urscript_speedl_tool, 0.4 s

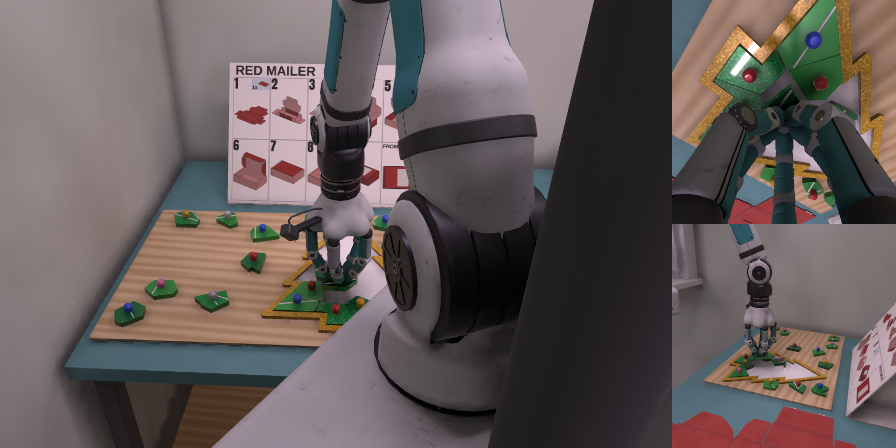R 8 567 731, 0 100 0, 23 0 97, 10, tips 0 -13 147, 13 -4 147, 8 11 146, -7 10 148, -12 -4 147. Base. Camera 1412, 0 55 84, 100 0 0

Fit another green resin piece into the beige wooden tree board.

speedl(in_tool([0.002, -0.003, 0.019, 0.00, 0.00, -0.01]), a=5)
rq_move(255)
set_thumb([0.000, 0.000, 0.000])
set_index([0.000, 0.000, 0.000])
set_middle([0.000, 0.000, 0.000])
set_ring([0.000, 0.000, 0.000])
set_little([0.000, 0.000, 0.000])
set_base([0.000, 0.000, 0.000])
